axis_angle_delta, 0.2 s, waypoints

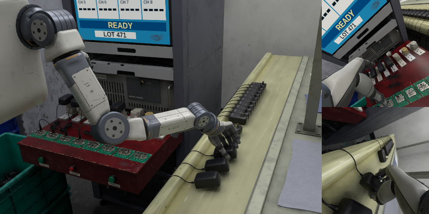R 386 -527 720, 10 -48 -87, 98 18 1, 34, tips 15 24 124, 20 72 126, 4 73 125, -13 69 122, -28 67 110. L 384 32 915, 0 0 -100, -100 0 0, 96, tips 15 12 123, 21 -106 124, 4 -106 125, -13 -107 122, -28 -104 102. Camera -508 -741 1287, 82 41 -40, 43 -90 -5

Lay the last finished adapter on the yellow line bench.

right position: -0.1 0.1 -0.1; rotation: 0.82 0.57 0.10 0.3; gripper: 1.9; thumb: 0.0 1.9 -0.5; index: 0.0 -1.2 -0.2; middle: 0.0 -0.6 -0.1; ring: 0.0 -0.3 -0.1; little: 0.0 0.0 0.0
left position: 0.0 0.0 0.0
